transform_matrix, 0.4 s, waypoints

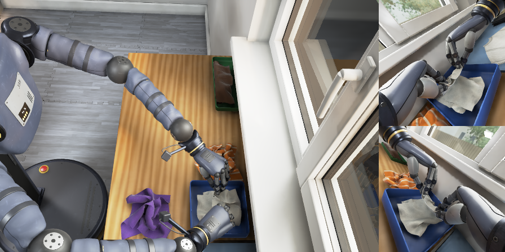R 723 -264 839, 29 39 -87, 67 57 48, 0, tips 14 40 125, 22 50 126, 9 55 127, -12 47 122, -28 49 109. L 721 -175 839, 30 -39 -87, -68 55 -48, 0, tips 16 -43 124, 22 -53 127, 9 -52 127, -12 -47 122, -27 -49 109. Base. Camera 577 -668 1846, 4 59 -80, 100 0 5
right matrix: -0.681 0.671 0.293 0.723 0.726 0.565 0.392 -0.264 0.098 0.480 -0.872 0.839; gripper: 0.000; thumb: 0.014 0.040 0.125; index: 0.022 0.050 0.126; middle: 0.009 0.055 0.127; ring: -0.012 0.047 0.122; little: -0.028 0.049 0.109
left matrix: -0.665 -0.683 0.302 0.721 -0.740 0.548 -0.389 -0.175 0.100 -0.483 -0.870 0.839; gripper: 0.000; thumb: 0.016 -0.043 0.124; index: 0.022 -0.053 0.127; middle: 0.009 -0.052 0.127; ring: -0.012 -0.047 0.122; little: -0.027 -0.049 0.109
base: 0.000 0.000 0.000

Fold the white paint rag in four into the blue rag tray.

right matrix: -0.657 0.725 0.207 0.704 0.741 0.573 0.349 -0.263 0.135 0.383 -0.914 0.819; thumb: 0.021 0.080 0.102; index: 0.018 0.026 0.113; middle: 0.005 0.039 0.119; ring: -0.012 0.048 0.122; little: -0.028 0.050 0.109
left matrix: -0.640 -0.739 0.212 0.703 -0.756 0.556 -0.345 -0.176 0.137 -0.381 -0.914 0.819; thumb: 0.020 -0.079 0.103; index: 0.018 -0.029 0.115; middle: 0.005 -0.038 0.119; little: -0.028 -0.049 0.109
base: 0.000 0.000 0.001
